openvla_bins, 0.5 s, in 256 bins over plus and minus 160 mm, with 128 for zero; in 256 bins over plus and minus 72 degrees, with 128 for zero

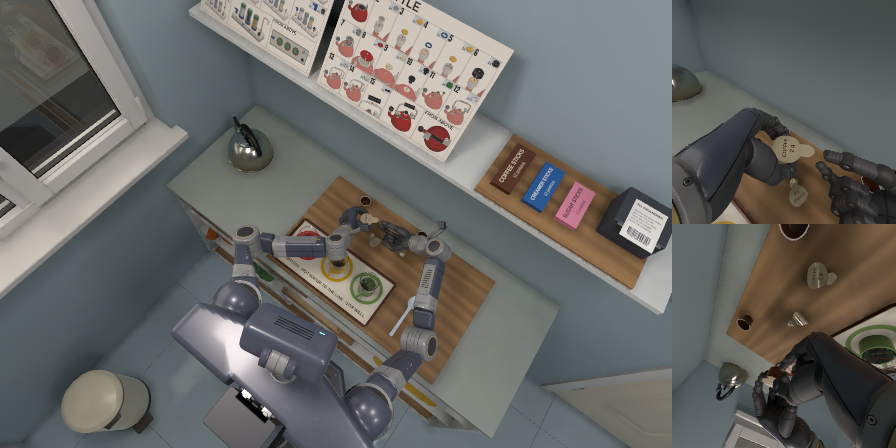R 171 5 1500, -79 -57 22, -5 42 91, 6, tips 15 32 123, 16 62 124, 7 43 74, -10 40 66, -21 39 59. L 111 -15 1519, 63 9 77, 27 90 -33, 31, tips 14 -21 124, 23 -68 126, 6 -68 125, -10 -43 56, -22 -41 51. Base. Camera 2347, 5 -42 -91

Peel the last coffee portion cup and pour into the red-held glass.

114 118 132 128 128 128 6 127 120 130 127 135 130 128 128 130 128 128 129 128 128 129 128 128 128 128 128 128 44 128 128 128 128 128 128 128 128 128 128 128 128 128 128 128 128 128 128
